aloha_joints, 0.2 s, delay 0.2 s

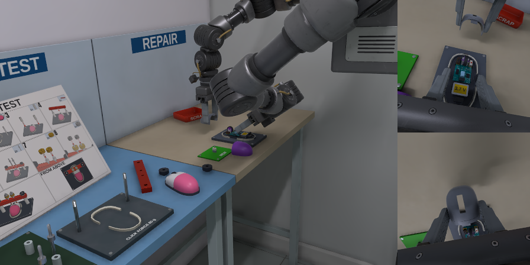R joints 89 8 -121 70 -60 9 -19, 588 -133 66, -1 0 -100, -11 -99 0, 52. L joints 53 -6 -113 92 19 -92 -90, 457 -117 48, 78 -9 -61, -12 -99 0, 47. Torso joints 802. Base. Camera 5 1054 474, 45 -83 -33, -89 -46 -5
[0.918, -0.100, -1.981, 1.602, 0.337, -1.604, -1.571, 0.43, 1.545, 0.148, -2.109, 1.227, -1.047, 0.157, -0.330, 0.48, 0.802, 0.000, 0.000, 0.000]

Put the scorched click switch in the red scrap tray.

[0.917, -0.100, -1.983, 1.600, 0.337, -1.603, -1.570, 0.43, 1.464, 0.108, -2.144, 1.097, -0.995, 0.158, -0.390, 0.39, 0.802, 0.000, 0.000, 0.000]
